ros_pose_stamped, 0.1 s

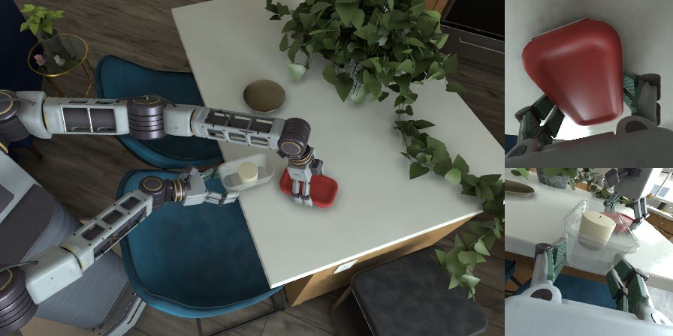R 594 414 920, 69 63 -34, 67 -74 0, 76. L 825 501 931, 33 0 -94, 0 100 0, 97. Camera 847 -9 1876, -19 46 -87, 92 40 1
right_pose: {position: {x: 0.5935, y: 0.4136, z: 0.9200}, orientation: {x: -0.764, y: -0.295, z: -0.535, w: 0.209}}
right_gripper: {position: 0.0757}
left_pose: {position: {x: 0.8248, y: 0.5008, z: 0.9313}, orientation: {x: 0.001, y: 0.986, z: 0.001, w: 0.168}}
left_gripper: {position: 0.0971}

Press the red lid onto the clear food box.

right_pose: {position: {x: 0.5935, y: 0.4138, z: 0.9204}, orientation: {x: -0.763, y: -0.294, z: -0.536, w: 0.209}}
right_gripper: {position: 0.0636}
left_pose: {position: {x: 0.8238, y: 0.5005, z: 0.9311}, orientation: {x: 0.000, y: 0.986, z: 0.001, w: 0.167}}
left_gripper: {position: 0.0873}
